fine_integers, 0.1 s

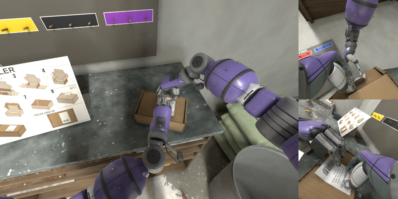R 565 -8 90, -5 1 -100, 8 100 1, 29, tips 14 25 124, 21 70 125, 4 68 125, -13 71 122. L 498 -7 110, 83 -3 -56, -56 2 -83, 41, tips 15 -16 125, 21 -71 126, 4 -72 125, -13 -72 121. Base. Head 9 49. Camera 148 12 566, 65 10 -76, 15 -99 0
56472,-802,8977,-1280,-30895,-117,2940,1412,2503,12435,2082,7043,12548,404,6843,12471,-1261,7078,12165,49791,-667,10995,-16053,16684,-8889,4062,1519,-1558,12459,2097,-7075,12572,420,-7165,12544,-1254,-7203,12122,0,0,0,1522,8599

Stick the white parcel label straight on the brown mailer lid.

56450,-881,8566,-1280,-30840,-56,3602,1513,2203,12435,2079,7049,12546,336,7628,12762,-1264,7105,12169,49908,-628,10931,-16024,16716,-8898,3736,1419,-1958,12459,2075,-7135,12592,424,-7173,12541,-1251,-7210,12118,-3,-5,-2,1524,8599
